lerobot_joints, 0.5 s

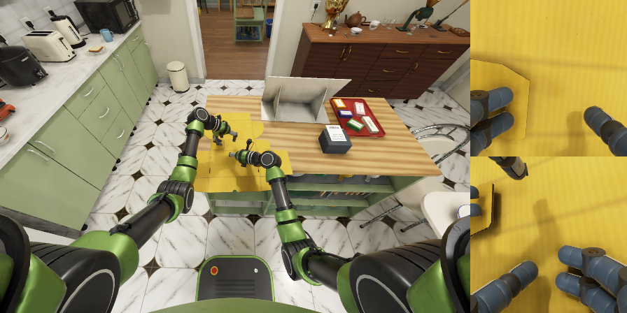R joints -11 6 98 56 -62 85, 619 -11 26, 58 29 -76, 1 -94 -34, 15, tips 0 -17 146, 12 16 146, -12 12 145. L joints -6 35 67 50 -83 98, 710 45 42, 19 -20 -96, 3 -98 21, 58, tips 0 38 146, 12 -37 147, -12 -36 147. Torso joints 590. Base. Head 0 54. Camera 102 0 746, 58 0 -81, 0 -100 0
{"right_j1.pos": -10.9, "right_j2.pos": 6.2, "right_j3.pos": 98.3, "right_j4.pos": 55.5, "right_j5.pos": -61.8, "right_j6.pos": 85.1, "right_grip.pos": 12, "right_thumb_x.pos": 0.0, "right_thumb_y.pos": -17.3, "right_thumb_z.pos": 145.9, "right_index_x.pos": 11.5, "right_index_y.pos": 16.3, "right_index_z.pos": 146.5, "right_middle_x.pos": -11.5, "right_middle_y.pos": 12.3, "right_middle_z.pos": 144.6, "left_j1.pos": -6.0, "left_j2.pos": 35.2, "left_j3.pos": 66.9, "left_j4.pos": 50.0, "left_j5.pos": -83.4, "left_j6.pos": 97.7, "left_grip.pos": 46, "left_thumb_x.pos": 0.0, "left_thumb_y.pos": 38.2, "left_thumb_z.pos": 145.7, "left_index_x.pos": 11.5, "left_index_y.pos": -37.2, "left_index_z.pos": 146.7, "left_middle_x.pos": -11.5, "left_middle_y.pos": -36.0, "left_middle_z.pos": 147.0, "t1.pos": 589.7, "forward.pos": 0.0, "left.pos": 0.0, "turn_left.pos": 0.0, "pan.pos": 0.1, "tilt.pos": 54.4}

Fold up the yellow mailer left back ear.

{"right_j1.pos": -10.9, "right_j2.pos": 6.2, "right_j3.pos": 96.1, "right_j4.pos": 56.3, "right_j5.pos": -61.0, "right_j6.pos": 83.6, "right_grip.pos": 27, "right_thumb_x.pos": 0.0, "right_thumb_y.pos": -17.3, "right_thumb_z.pos": 146.0, "right_index_x.pos": 11.5, "right_index_y.pos": 15.4, "right_index_z.pos": 146.3, "right_middle_x.pos": -11.5, "right_middle_y.pos": 52.4, "right_middle_z.pos": 150.6, "left_j1.pos": -5.1, "left_j2.pos": 35.6, "left_j3.pos": 68.5, "left_j4.pos": 50.5, "left_j5.pos": -84.9, "left_j6.pos": 99.1, "left_grip.pos": 47, "left_thumb_x.pos": 0.0, "left_thumb_y.pos": 38.6, "left_thumb_z.pos": 145.7, "left_index_x.pos": 11.5, "left_index_y.pos": -37.0, "left_index_z.pos": 146.6, "left_middle_x.pos": -11.5, "left_middle_y.pos": -38.7, "left_middle_z.pos": 145.9, "t1.pos": 588.6, "forward.pos": 0.0, "left.pos": -0.1, "turn_left.pos": 0.0, "pan.pos": 0.0, "tilt.pos": 54.4}
